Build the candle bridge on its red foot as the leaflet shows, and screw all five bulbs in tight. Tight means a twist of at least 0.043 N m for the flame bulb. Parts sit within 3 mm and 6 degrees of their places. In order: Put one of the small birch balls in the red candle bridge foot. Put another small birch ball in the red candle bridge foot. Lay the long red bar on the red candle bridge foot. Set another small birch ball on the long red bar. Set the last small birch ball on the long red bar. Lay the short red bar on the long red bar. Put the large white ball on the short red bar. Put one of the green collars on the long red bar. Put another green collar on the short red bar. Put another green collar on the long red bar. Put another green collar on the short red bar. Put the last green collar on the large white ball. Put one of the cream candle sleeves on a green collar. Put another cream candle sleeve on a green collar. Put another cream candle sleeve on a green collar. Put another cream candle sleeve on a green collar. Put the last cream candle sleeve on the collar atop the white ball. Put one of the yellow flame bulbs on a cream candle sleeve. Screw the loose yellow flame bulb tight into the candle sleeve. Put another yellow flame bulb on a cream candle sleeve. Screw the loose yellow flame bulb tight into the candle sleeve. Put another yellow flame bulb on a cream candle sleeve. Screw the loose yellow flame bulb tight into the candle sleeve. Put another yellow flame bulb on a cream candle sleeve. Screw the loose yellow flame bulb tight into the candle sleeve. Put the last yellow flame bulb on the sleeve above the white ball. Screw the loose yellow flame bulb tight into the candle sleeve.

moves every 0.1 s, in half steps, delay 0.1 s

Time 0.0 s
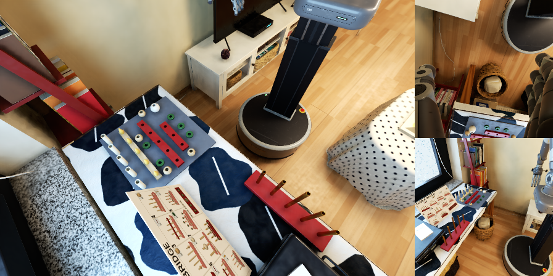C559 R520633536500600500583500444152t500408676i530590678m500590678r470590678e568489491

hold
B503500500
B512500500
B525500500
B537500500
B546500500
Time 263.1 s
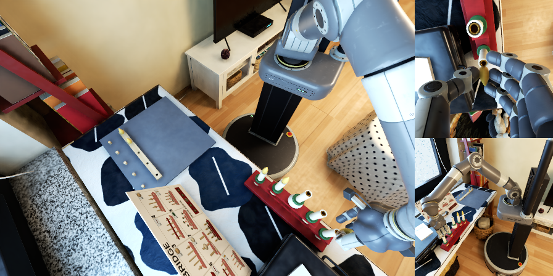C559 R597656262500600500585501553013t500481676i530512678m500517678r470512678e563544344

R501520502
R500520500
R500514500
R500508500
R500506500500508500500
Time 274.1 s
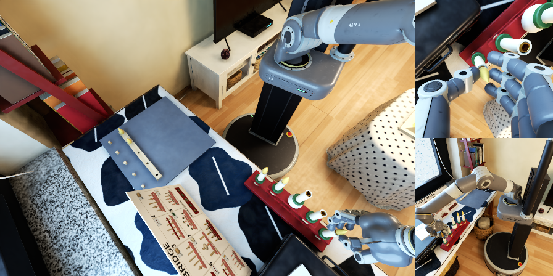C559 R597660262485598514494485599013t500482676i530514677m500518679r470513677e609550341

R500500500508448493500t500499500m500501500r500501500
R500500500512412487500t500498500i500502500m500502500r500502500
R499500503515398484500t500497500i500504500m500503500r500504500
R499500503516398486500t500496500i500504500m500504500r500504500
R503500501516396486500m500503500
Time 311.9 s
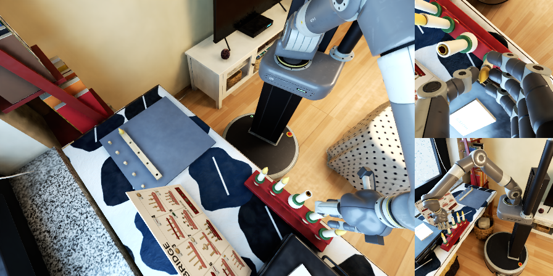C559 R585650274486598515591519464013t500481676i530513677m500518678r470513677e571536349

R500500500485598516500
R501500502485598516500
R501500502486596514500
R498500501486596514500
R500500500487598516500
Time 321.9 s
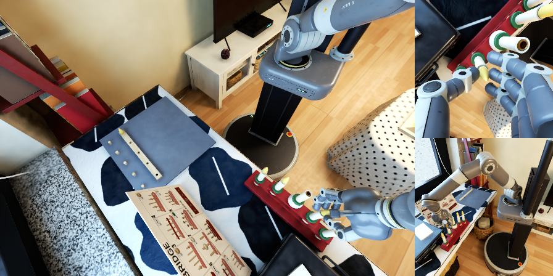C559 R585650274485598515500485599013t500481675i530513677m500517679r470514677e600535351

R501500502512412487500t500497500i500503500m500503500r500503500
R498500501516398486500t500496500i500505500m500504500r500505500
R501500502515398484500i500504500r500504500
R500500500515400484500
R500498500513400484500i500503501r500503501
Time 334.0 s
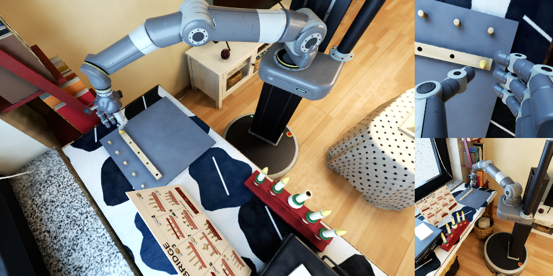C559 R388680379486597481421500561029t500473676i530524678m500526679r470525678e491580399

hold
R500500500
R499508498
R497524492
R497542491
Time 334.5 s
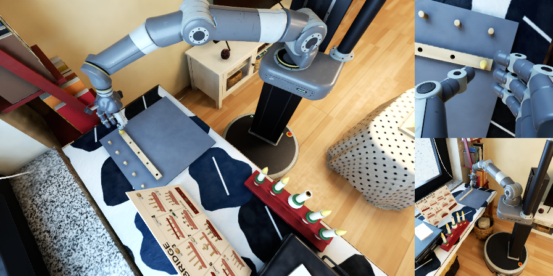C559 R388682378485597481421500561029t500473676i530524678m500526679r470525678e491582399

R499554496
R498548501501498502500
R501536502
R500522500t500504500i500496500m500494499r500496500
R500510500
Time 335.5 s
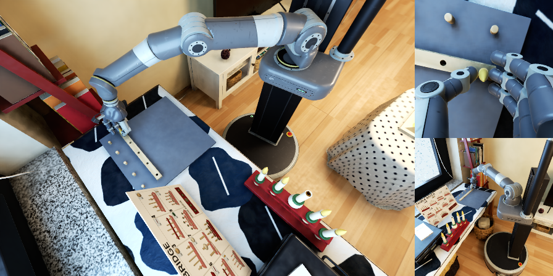C559 R388695378485597481420500560015t500479676i530518678m500518678r470518678e489590399

Rt500499500i500496500m500501500r500496500
Rt500501500i500500501m500499500r500499500
Rt500503499i500500499m500497499
hold
R500494500
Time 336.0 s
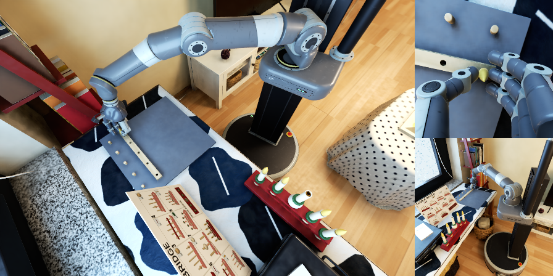C559 R388694378485597481420500560014t500480676i530515677m500518678r470516678e489590399

R500484500
R502464499i500500501
R502440499
R520428491500484500500
R554428474500452500500
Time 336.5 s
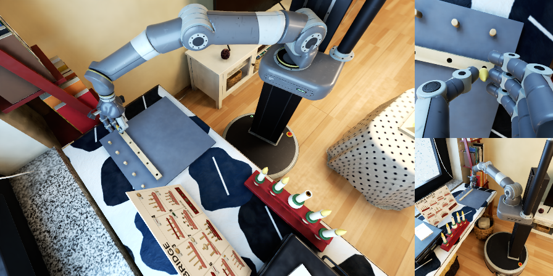C559 R389683377486597480417499556014t500480676i530515678m500518679r470516678e491580398

R583436459501430497500
R598448453501424497500
R605460449501422497500
R608466445501422497500
R610470445500422496500
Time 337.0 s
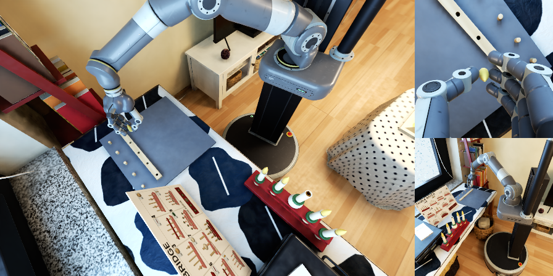C559 R419668362503597477402499482014t500481676i530515678m500518679r470516678e501556398

R608470445500422496500
R608470445501424497500
R609470443501424497500
R609470443501422497500
R608472445500422496500
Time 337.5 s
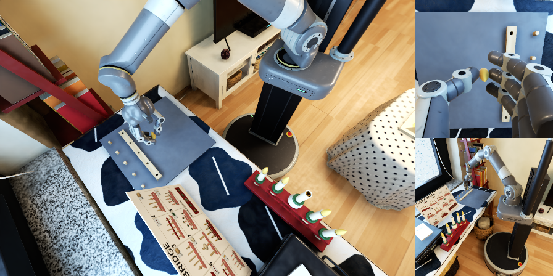C559 R449660348518597485439499421014t500481676i530515678m500518679r470516678e511542395

R608472445500424496500
R609470443501424497500
R611470442502422499500
R611470442501422497500
R609470443501422497500
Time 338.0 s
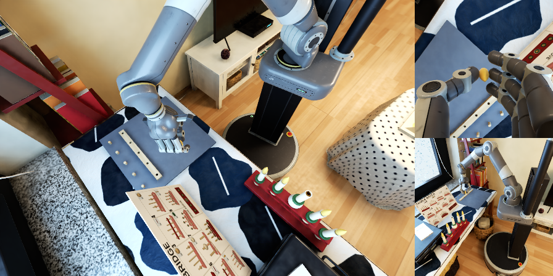C559 R476653334523597500501500400014t500481676i530515678m500518679r470516678e523533390

R609470443501424497500
R612470444502424499500
R612470444502424499500
R610470445502424499500
R610470445501424497500
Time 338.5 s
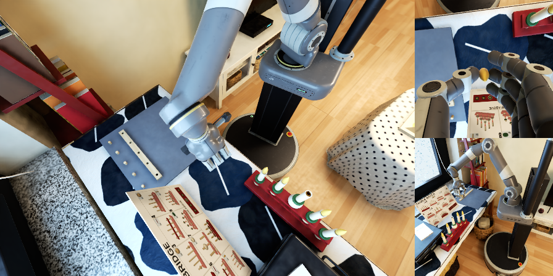C559 R510644318516597518573501432014t500481676i530515678m500518679r470516678e536527383

R610470447501426497500
R610470447500426500500
R610472447500424500500
R610470447502424499500
R610470447502426499500e532500471
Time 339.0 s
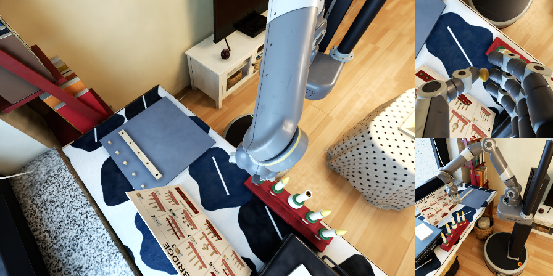C559 R540635303500597525600501499014t500481676i530515678m500518679r470516678e547524375

R610472447499426498500
R611474448499426498500
R613476448500424500500
R604486451500430500500
R585504460500440500500
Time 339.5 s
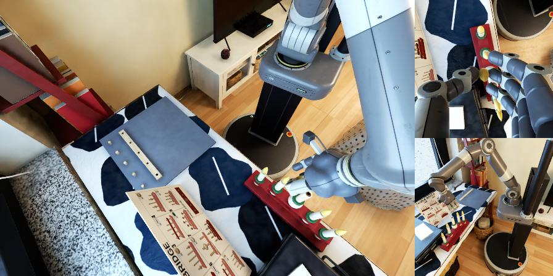C559 R569630289484597519577500563014t500481676i530515678m500518679r470516678e557525366

R556510473500458500500
R526506488499482498500
hold
hold
hold
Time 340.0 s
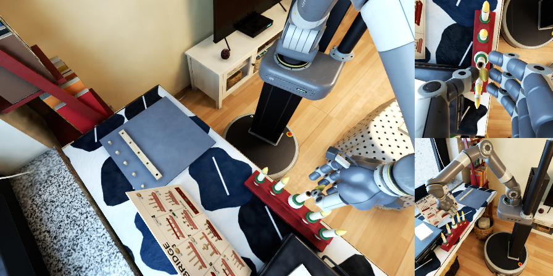C559 R574631287482597517568500573014t500481676i530515678m500518679r470516678e559527363

R492510501498500501500t500503499i500499499m500495498r500499499
R485518501
R487518500r500499500
R496514500t500504499
R500516500
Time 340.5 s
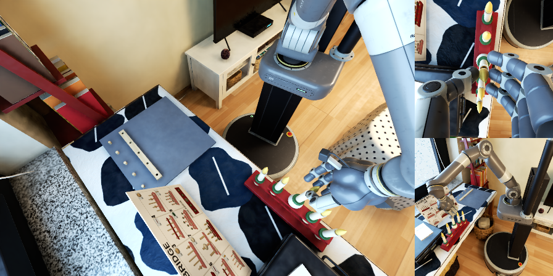C559 R572635287482597516568500573013t500481676i530514677m500517678r470515677e558528362

R501520502
R500520500
R500514500
R500508500
R500506500497506499500
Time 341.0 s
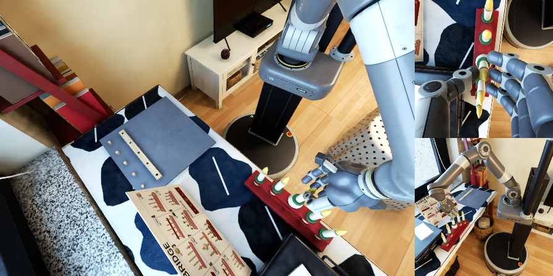C559 R572639287482597516568500573013t500481676i530514677m500517678r470515678e558529361

R499504503487540500500e524480514
R497500503478578499500e536468529
R497498503475596496500
R494500502475602494500
R494500502478604493500
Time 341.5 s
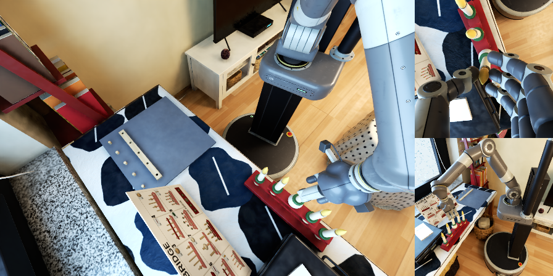C559 R572639287492599507599507512013t500481676i530514677m500518678r470515678e563523367

R496500501481606490500
R496500501486606492500
R496500501492604496500
R498500501497604499500t500502499
R498500501499602498500
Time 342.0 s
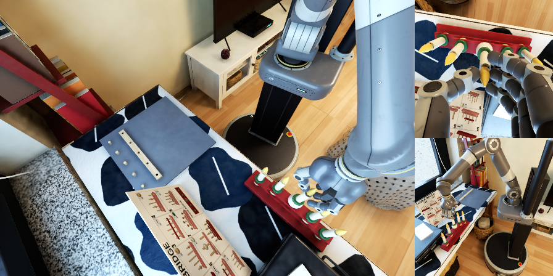C559 R572639287500600499562500422013t500482676i530514677m500518678r470515678e567519372

R497500499499602498500
R497500499500602500500
R498500501500602500500
R498500501500602500500
R498500501500602500500
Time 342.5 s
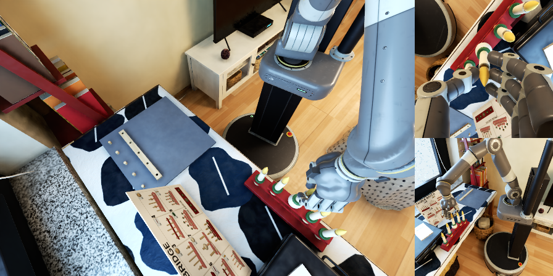C559 R572639287500600499469499405013t500481675i530514677m500518678r470514678e572518372

R498500501500602500500
R498500501500602500500
R500500500500604500500
R500500500500604500500
R500500500500602500500
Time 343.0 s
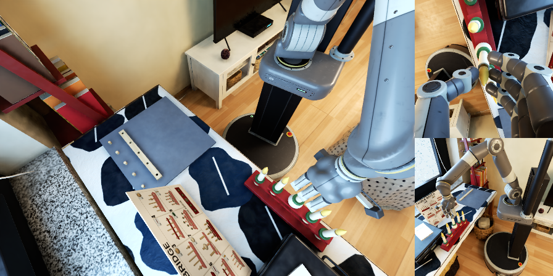C559 R572640287500600500403500474013t500481676i530514677m500517678r470514678e578518371

R499500498499602498500
R499500498499602498500
R497500499500602500500
R497500499500602500500
R497500499500602500500
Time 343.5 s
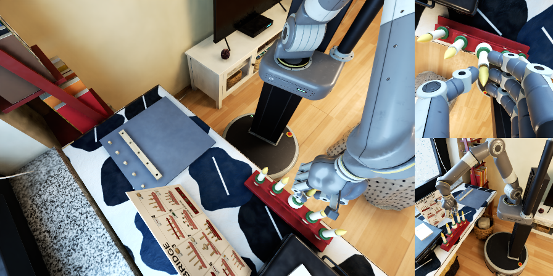C559 R572640287500600499432501574013t500480676i530514677m500517678r470514678e584518371

R498500501500602500500
R498500501500602500500
R497500499500602500500
R497500499500602500500
R498500501500576500500
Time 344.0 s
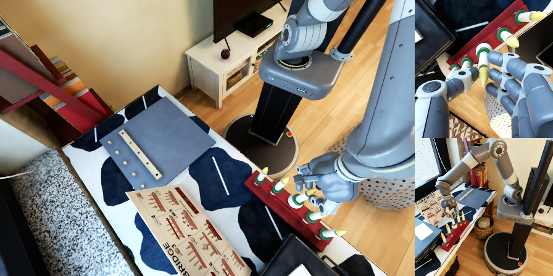C559 R572640287500600499515501599013t500481676i530514677m500518678r470514678e590519370

R500500500500534500500
hold
hold
R500500500500492500500t500502499m500496499
R500500500500480500500t500501500m500499500
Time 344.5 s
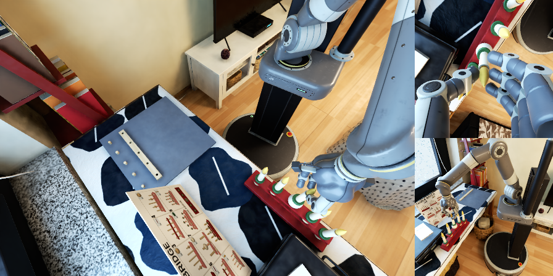C559 R572640287500600499527501596013t500481675i530514677m500518678r470514678e591519370

R500500500500448500500t500499500i500501500m500501500r500501500
R500500500501414502500t500497500i500503500m500502500r500503500
R500500500501398502500t500496500i500504500m500504500r500504500
R500498500500396500500
R500498500500396500500i500504501m500502500r500504500
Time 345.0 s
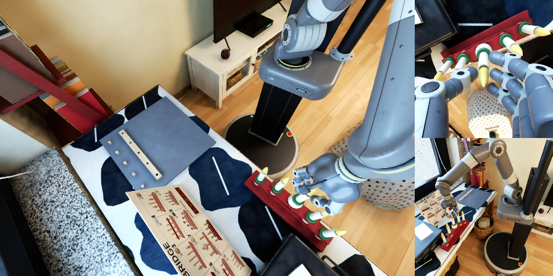C559 R572639287500600499452500588020t500477676i530517677m500521678r470518678e586519370

R501498502500396500500
R501500502500396500500i500503501
R500500500500396500500
R500498500500398500500i500502500r500501500
R500498500500398500500
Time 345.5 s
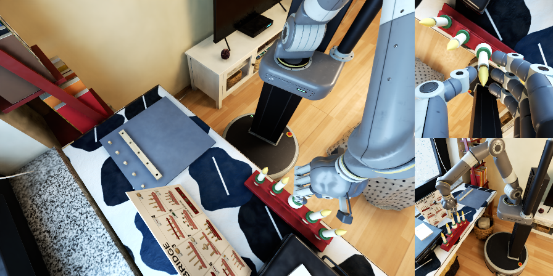C559 R572639287500600499400500507022t500477676i530521678m500522678r470521678e580518371

R499500503500396500500
R499500503500396500500
R498500501500396500500
R500500500500396500500
R500500500501398502500
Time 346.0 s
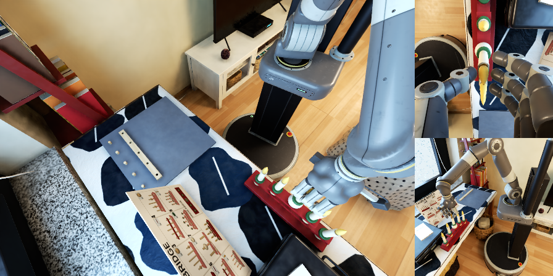C559 R572639287500600499441499420022t500477676i530522678m500522678r470521678e575518372

R498498501501398502500
R498498501500396500500
R498500501500396500500
R500500500500396500500
R500500500500396500500
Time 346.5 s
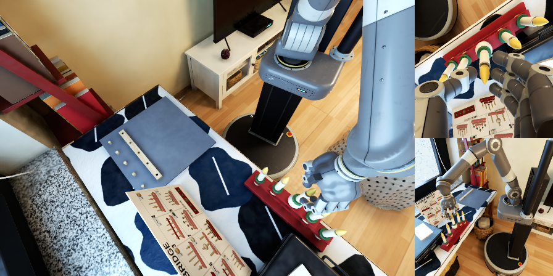C559 R572639287500600499545499411022t500477676i530522678m500522678r470521678e569519372

R500500500501396502500
R500500500501398502500
R500498500500398500500e470506500
R498498501500396500500
R497500499500396500500
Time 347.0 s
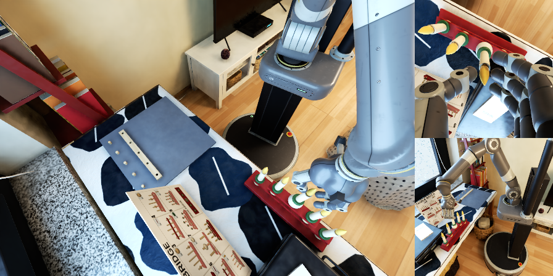C559 R572639287500600499598500480022t500477676i530522678m500522678r470521678e562520373

R502500499501396502500
R502500499501396502500
R500500500500396500500
R498500501500398500500t500505500i500496500m500494499r500496500
R500500500500398500500
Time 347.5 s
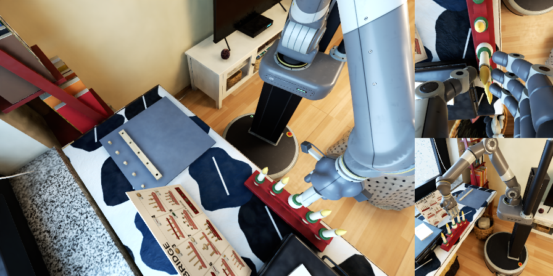C559 R572639287500600499570500572020t500477676i530521678m500521678r470521678e555522373

R502498499500408500500i500496500r500496500
R499498498500442500500t500505500i500495500m500501500r500496500
R500500500500478500500t500499500m500501500r500496500
R500500500500500500500t500499500i500496500r500496500
R500500500500522500500t500503499i500501500m500498500r500501500
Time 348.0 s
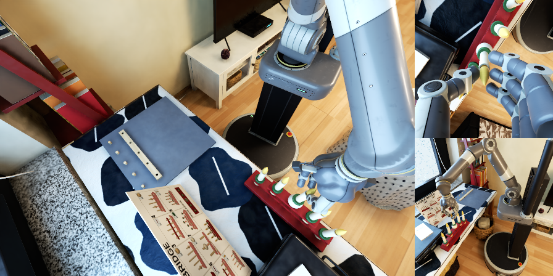C559 R572639287500600499531500595016t500480676i530514678m500519678r470514678e552523372

R498500501500560500500t500507498i500500499m500496499r500500499
R498500501500592500500t500507498i500499499
R501500502500604500500m500495498
R503500501500606500500
R502500499500604500500
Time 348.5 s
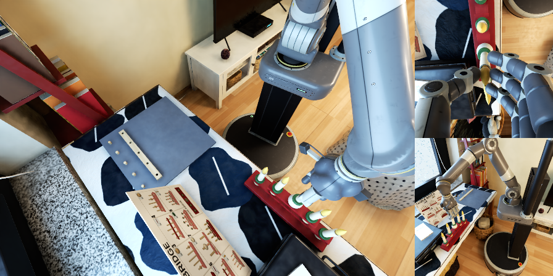C559 R572639287500600500591500542013t500483676i530514677m500519678r470514677e558521373

R500500500500604500500
R500500500500604500500
R499500498499604498500
R499500498499604498500
R499500498500604500500
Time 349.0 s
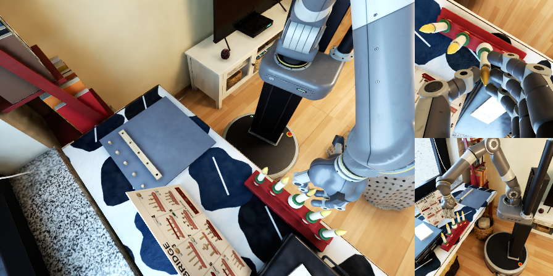C559 R572639288501600500584499446013t500483675i530513677m500519678r470514677e565520372

R499500498500606500500
R499500498500606500500
R499500498500604500500
R499500498500604500500
R498500501500604500500
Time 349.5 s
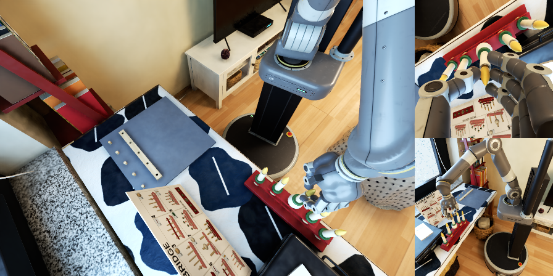C559 R572639287500600500499500400013t500483676i530513677m500519678r470514677e571519372

R498500501500604500500
R497500499500604500500
R496500500500606500500
R496500501500606500500
R496500501500604500500
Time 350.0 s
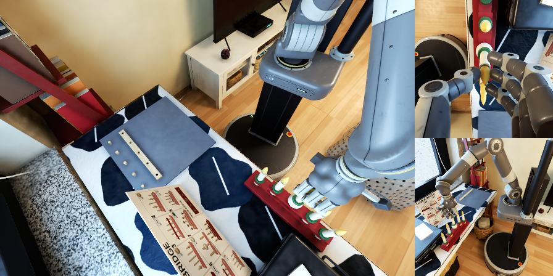C559 R573639287500600500414500448013t500483676i530513677m500519678r470514677e577518372

R496500500500604500500m500495499
R496500500500604500500
R496500501500604500500
R496500501500606500500
R496500501500606500500
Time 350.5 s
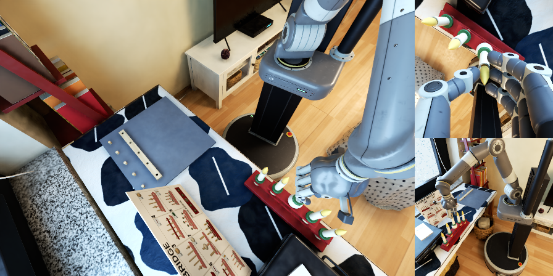C559 R572639287501600499411501545013t500482676i530513677m500518678r470514677e582518371

R496500501500604500500
R496500501500604500500
R496500501502604499500
R496500501502604499500
R498500501500604500500
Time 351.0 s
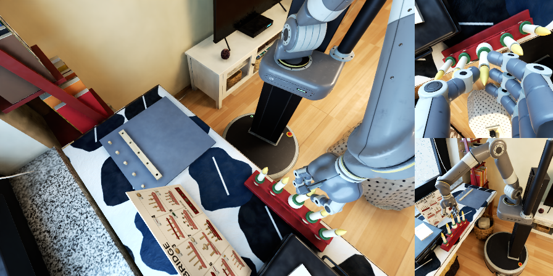C559 R572639287501600499501501600013t500482676i530513677m500519678r470514677e589519370

R499500503500584500500
R499500503500542500500r500499500e504502499
hold
hold
Rt500504499m500496499r500501501
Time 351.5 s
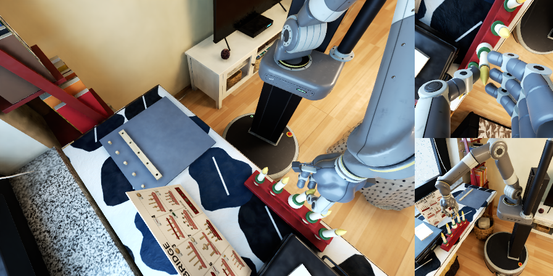C559 R572639287500600499529501596013t500482676i530513677m500519678r470514677e590519370

Rt500502499m500498499r500501500
R499500503500492500500t500501500m500499500r500500499
R498500501501468502500t500499500i500502500m500501500r500501500
R500500500501432502500t500497500i500503500m500503500r500503500
R501500502500406500500t500496500i500505500m500504500r500504500
R501498502500398500500
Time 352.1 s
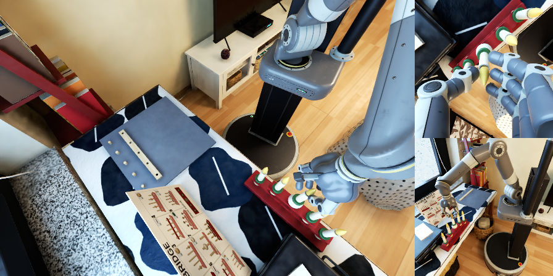C559 R572639287500600499483501599019t500479676i530516677m500521678r470516677e588519371

R500498500500396500500m500501500r500502500
R502500499500396500500
R500500500500396500500t500499500i500502501r500502501
R500498500500396500500i500502501r500503501
R500498500500396500500i500502501m500499500
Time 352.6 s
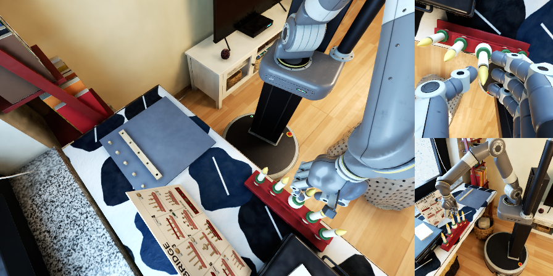C559 R572639287500600499408500538022t500477676i530520678m500523679r470519677e582518371

R500500500500396500500
R501500502500396500500i500501500
R501500502500398500500i500501500
R498500501500396500500
R498500501500396500500
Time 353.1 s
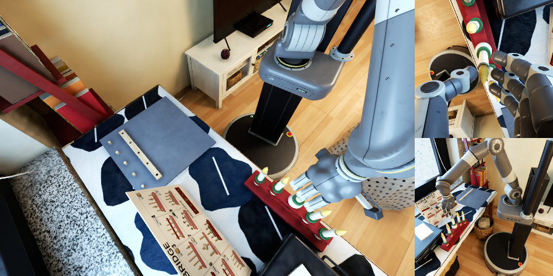C559 R572639287500600499418500442021t500477676i530521678m500522679r470521677e576518372

R500500500500396500500
R501498502500398500500
R500498500500398500500
R498500501500396500500
R498500501500396500500
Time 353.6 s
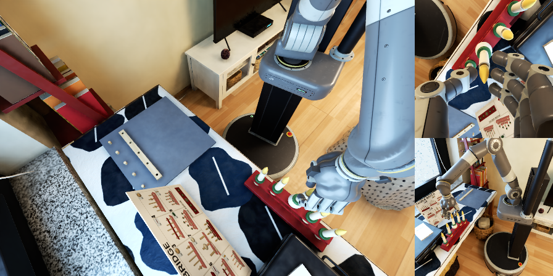C559 R572639287500600499504499400021t500477676i530521678m500522679r470521677e571519372

R500500500501396502500
R500500500501396502500
R500500500500396500500
R498500501500398500500
R498500501500398500500
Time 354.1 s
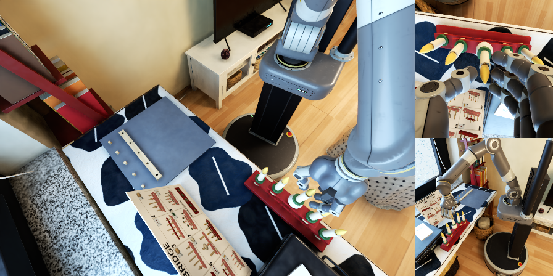C559 R572639287500600499587500450021t500477676i530521678m500522679r470521677e565519373

R500500500500396500500
R499500498500396500500
R500500500501396502500e470510498
R500500500501396502500
R500500500500398500500t500504500i500497500m500496500r500499501
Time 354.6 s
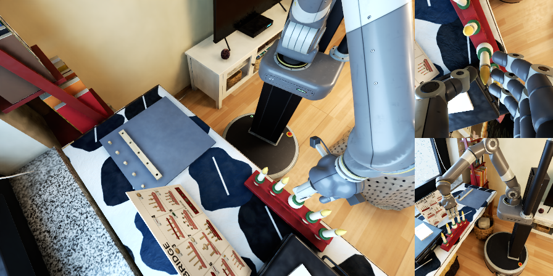C559 R572639287500600500583500555021t500477676i530521678m500522679r470521678e558522373

R502500499500398500500t500506500i500495500m500494500r500496501
R500500500500396500500t500506499i500495500m500494499
R500500500500420500500t500506500i500495500m500497500r500494500
R500500500500458500500t500502499i500499500m500498499r500499499
R500500500500488500500t500504498i500499499m500496498r500499499
